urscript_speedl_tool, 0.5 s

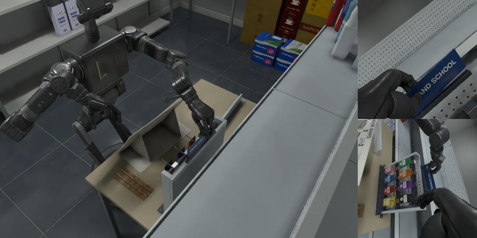R -284 802 761, 16 90 -40, 97 -6 24, 75, tips 15 2 124, 23 91 125, 7 91 125, -10 40 66, -21 39 60. L 105 874 778, 20 93 -32, -61 37 70, 0, tips 19 -57 116, 23 -70 125, 4 -66 123, -9 -33 67, -20 -34 61. Base. Camera 1279, 0 71 70, 100 0 0

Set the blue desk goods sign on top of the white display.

speedl(in_tool([0.000, 0.000, 0.000, 0.00, 0.00, 0.00]), a=5) # right
rq_move(55) # right
set_thumb([0.000, 0.000, 0.000]) # right
set_index([0.000, 0.000, 0.000]) # right
set_middle([0.000, 0.000, 0.000]) # right
set_ring([0.000, 0.000, 0.000]) # right
set_little([0.000, 0.000, 0.000]) # right
speedl(in_tool([-0.010, 0.001, 0.007, 0.00, 0.00, 0.00]), a=5) # left
rq_move(255) # left
set_thumb([0.000, 0.000, 0.000]) # left
set_index([0.000, 0.000, 0.000]) # left
set_middle([0.000, 0.000, 0.000]) # left
set_ring([0.000, 0.000, 0.000]) # left
set_little([0.000, 0.000, 0.000]) # left
set_base([0.000, 0.000, 0.000])
